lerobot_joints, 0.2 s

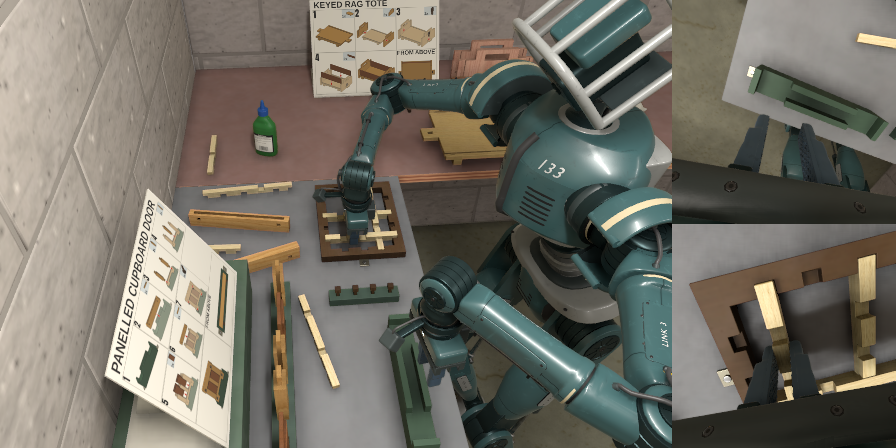R joints 58 53 -78 116 65 -91 72, 377 -234 876, -1 -11 -99, -16 -98 11, 14. L joints 89 62 -78 118 -86 100 -124, 394 261 1061, 0 0 -100, 0 -100 0, 32. Torso joints 440. Base. Camera 670 714 1871, -18 -70 -69, -97 25 1
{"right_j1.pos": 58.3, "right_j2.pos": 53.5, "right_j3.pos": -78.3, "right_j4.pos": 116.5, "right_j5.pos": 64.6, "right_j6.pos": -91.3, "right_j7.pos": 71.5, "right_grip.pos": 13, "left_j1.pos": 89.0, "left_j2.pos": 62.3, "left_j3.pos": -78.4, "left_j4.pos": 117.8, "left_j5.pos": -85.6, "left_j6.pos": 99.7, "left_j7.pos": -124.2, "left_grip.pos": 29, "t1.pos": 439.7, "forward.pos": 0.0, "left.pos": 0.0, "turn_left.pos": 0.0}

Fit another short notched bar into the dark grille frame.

{"right_j1.pos": 58.3, "right_j2.pos": 52.5, "right_j3.pos": -78.3, "right_j4.pos": 115.8, "right_j5.pos": 64.9, "right_j6.pos": -91.4, "right_j7.pos": 71.7, "right_grip.pos": 0, "left_j1.pos": 89.0, "left_j2.pos": 62.4, "left_j3.pos": -78.4, "left_j4.pos": 117.7, "left_j5.pos": -85.6, "left_j6.pos": 99.7, "left_j7.pos": -124.3, "left_grip.pos": 29, "t1.pos": 439.6, "forward.pos": 0.2, "left.pos": 0.1, "turn_left.pos": 0.0}
